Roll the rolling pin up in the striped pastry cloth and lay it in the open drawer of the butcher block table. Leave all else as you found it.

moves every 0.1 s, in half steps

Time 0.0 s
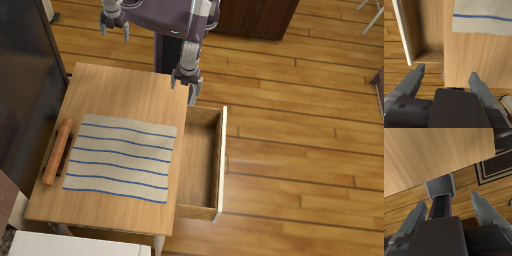C559 R440786529500600501403499526094e448681579 L520786462501600501404500526094e531695520

R500498502 L500498502
B500500504
B500498513
B501497526
B501496540
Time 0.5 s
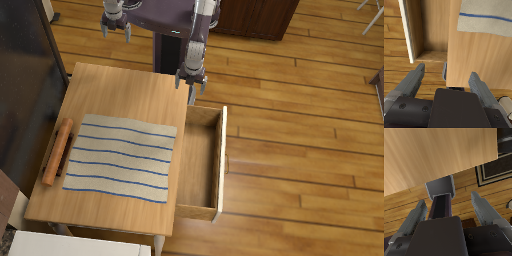C559 R442786526500600501402499521094e448681577 L526786463501600501402500521094e533695521

B501494551
B501493561
B501492568
B502492573
B502492576
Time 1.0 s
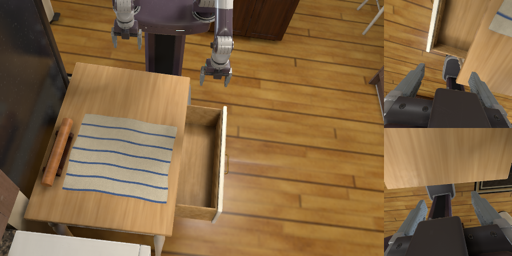C559 R456786514499600501400499496094e449681566 L552786474500600501400500497094e545695531

B502492576
B501491573
B501492567
B501493560
B501494550
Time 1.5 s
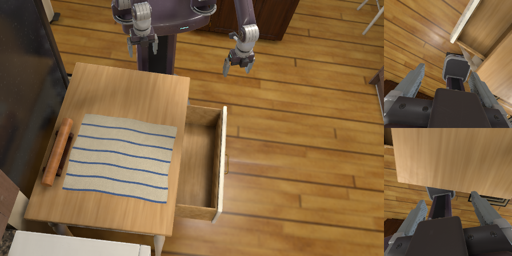C559 R473786506499600501404499471094e453681554 L576786491500600501404500472094e555695545

B501496539
R500500502 B501498526
B500499512
hold
hold
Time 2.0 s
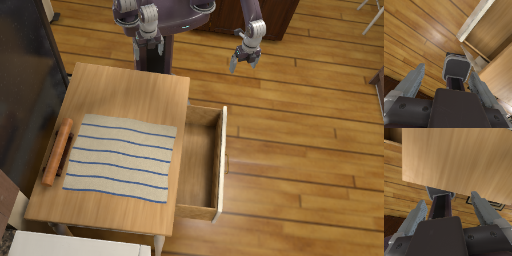C559 R478786505499600500406499465094e455682550 L581786496500600501406500466094e557695550

hold
hold
hold
hold
hold
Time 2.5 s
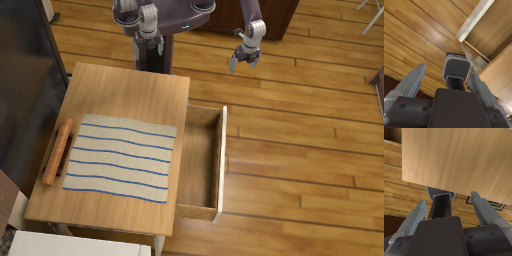C559 R477786505499600501406499465094e455682550 L581786496500600501406500466094e557695550

R487502487498502500482 L497500503500506500460
R471506468496504499500 L497504505500514500460
R453510446492508498500 L494510507500522500460
R441512428490510500500 L494514509500528500481
R431514420488512499500 L491514510500534500500
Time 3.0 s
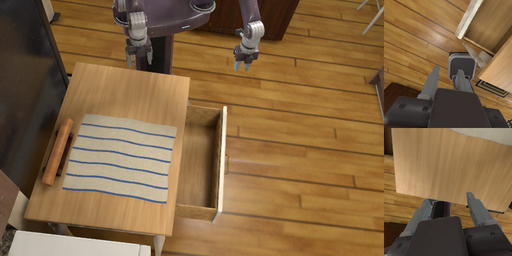C559 R467789492501600496404499471076e455683544 L580789497500600501401500484036e557695550

R426516415488512499500 L491514512500536500500
R424516414485512501500 L491516512498536500500
R424514412485512501500 L493516513498536500500
R424514412485514501500 L493516511500536500500
R424514412485514501500 L493516511500536498500
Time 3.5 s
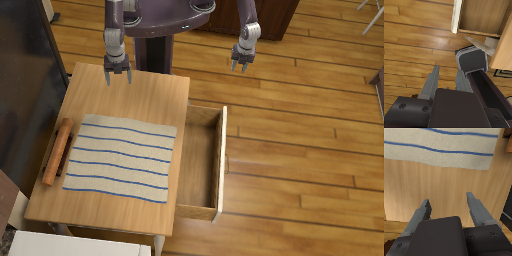C559 R447794468501599485401499483076e449688529 L578794500500600501402500518036e557695550

R424514412487512501500 L493516513500536498500
R424514412487512501500 L491516512500538500500
R424514412485512501500 L491516512500538500500
R426514413485512501500 L493516513500536500500
R426516415485514501500 L493516513500536500500
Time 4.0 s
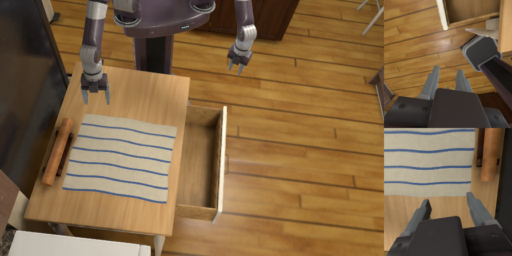C559 R428798445500597475400499494076e440697513 L576798503500600501414500551036e556696550

R426516415486512499500 L493516511500536500500
R426520415488510499500 L493516511498536500500
R428524415487510501500 L493516513498536500500
R430528415489510502500 L493516513500536500500
R431532418490508500500 L495516511500536500500
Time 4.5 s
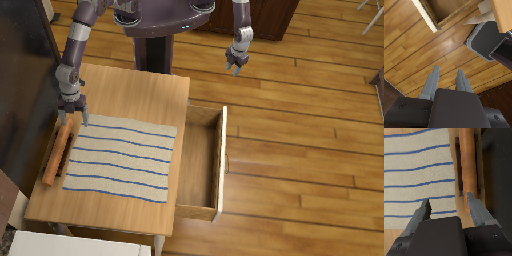C559 R408806422499595468400500503076e430714499 L574803505500600500436500577036e556696550

R434534423492506500500 L495516511500536500500
R439532430492506500500 L495516513500536500500
R453524448 L493516513500534500500
R469516466494504501500 L495514511500530500500
R486504482 L498510510500524500500
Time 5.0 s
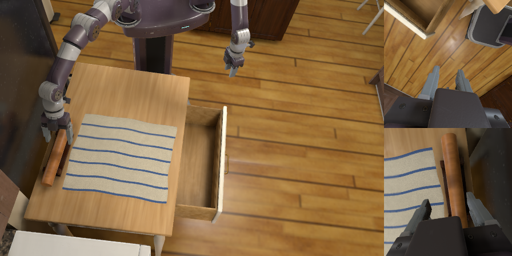C559 R395813407498593464400501508076e422736490 L572808507500600500463500593036e556697549

R497498495 L500506508500516500500
L501502506
hold
hold
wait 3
R503494505 L501498504
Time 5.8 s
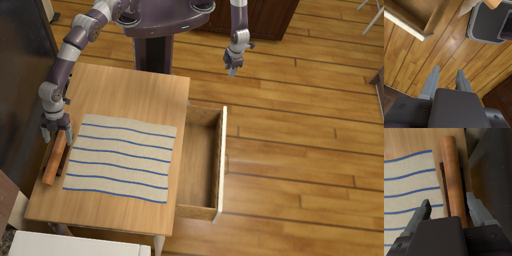C559 R395813407498593463400500508076e421737489 L572808508500600500467500594036e556698549

L503498505
hold
hold
hold
R491508504500502502500
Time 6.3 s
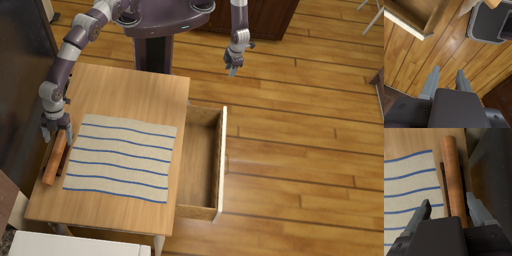C559 R395813407497593463400500508076e421736490 L573808508500600500467500594036e556697549

R482522506
R478544505500502500500
R481560504498504500500
R489562504
R497552503
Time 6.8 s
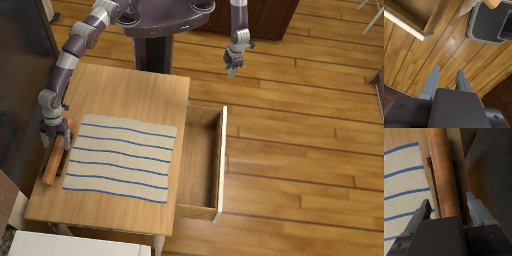C559 R391827407496593463401500510076e419746488 L572808508500600500467500594036e556697549

R501538502
R503526503
R501510502
R501502502
hold
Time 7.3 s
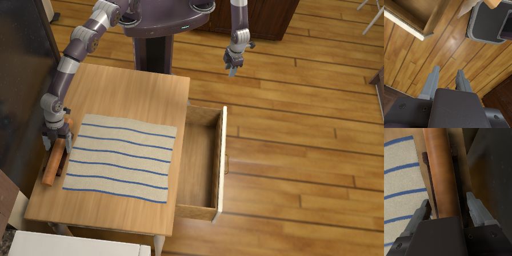C559 R391832408496593463401500510076e418751488 L573808508500600500467500594036e556697549

R501496502500500502460
R501496502500500502460
R501496502500500500460
R501496502500500500484
R501494502
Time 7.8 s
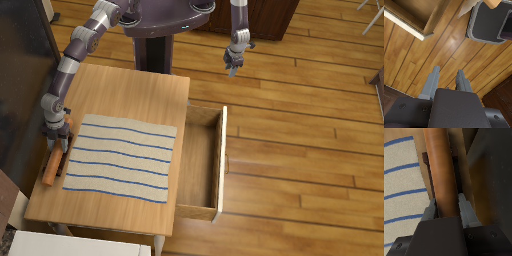C559 R391832407496593462401499510044e419751488 L573808508500600500467500594036e556698549

R501480502
R505460503
R521440505 L501498504
R544434506
R573456505
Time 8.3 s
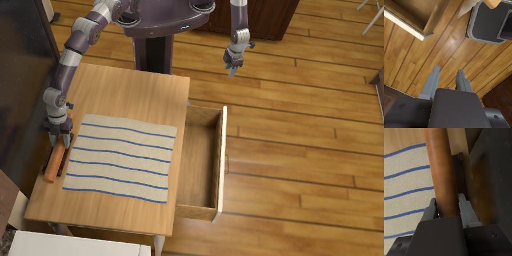C559 R397821408495592462401499511044e422740489 L572808508500600500467500594036e556697549

R596484502
R608500503
R608500503
R608498505
R607498507
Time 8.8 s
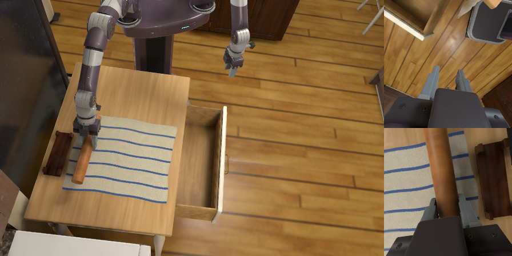C559 R425821408495592462401499511044e436731488 L573808508500600500467500594036e556697549

R608498505
R608500503
R608500503
R608498505
R608498505
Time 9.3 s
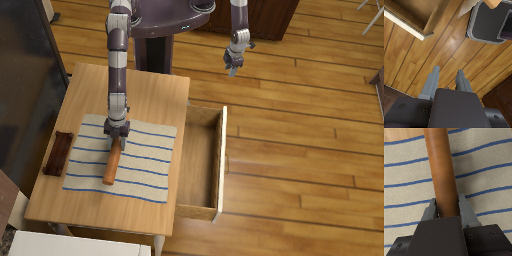C559 R454822408495593462401499510044e452730488 L573808508500600500467500594036e556697549

R606500505
R604510504500500498500
R596522504
R573534503
R549540501
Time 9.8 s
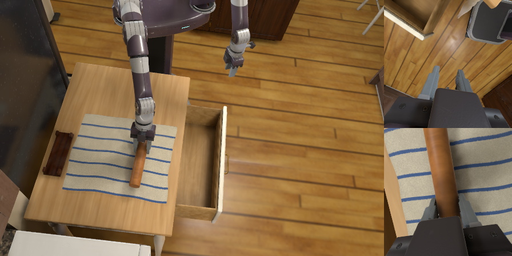C559 R478829408495593463401499511044e467736487 L573808508500600500467500594036e556697549

R524534502
R510522502
R501510502
hold
hold
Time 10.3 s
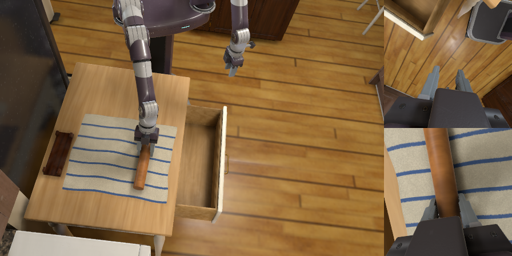C559 R480834408496592462401500510044e469741486 L573808508500600500467500594036e556697549

hold
R499500504500500500517
hold
hold
hold
R500488502
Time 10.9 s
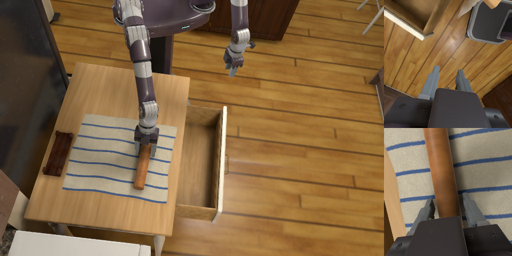C559 R480834408496592462401500510061e469741486 L573808508500600500467500594036e556697549

R500470502
R501448506502498500476
R503426515502494500500
R507430532503484503500
R511458556507474504500
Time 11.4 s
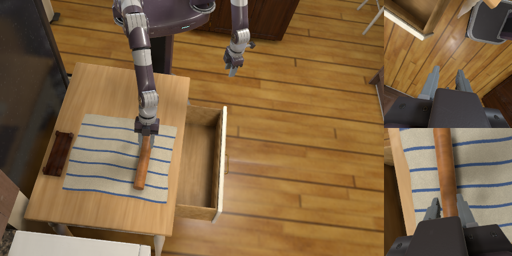C559 R481819412498593463400498502037e468730490 L573808508500600500467500594036e556697549

R516480570511466507500
R517488574513464507500
R517490576513464507500
R517490576511464507500
R517490576511464505500
